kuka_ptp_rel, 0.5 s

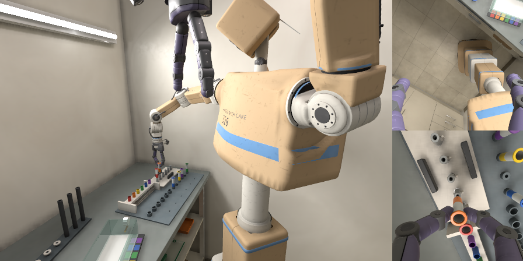R joints 61 78 -94 70 -58 6 -35, 258 -622 127, -1 1 -100, -47 88 1, 9, tips 0 -12 145, 0 14 146. L joints 167 5 -147 83 -84 78 -142, 327 243 634, 0 0 -100, 0 -100 0, 126, tips 0 75 146, 0 -74 147. Torso joints 729. Base. Camera 430 564 646, -32 -91 -25, -94 33 -1

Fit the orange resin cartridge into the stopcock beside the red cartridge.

R: PTP_REL {A1 -1.31, A2 -1.38, A3 -0.52, A4 -2.87, A5 1.40, A6 1.97, A7 -1.00}
R: GRIP(0.0)
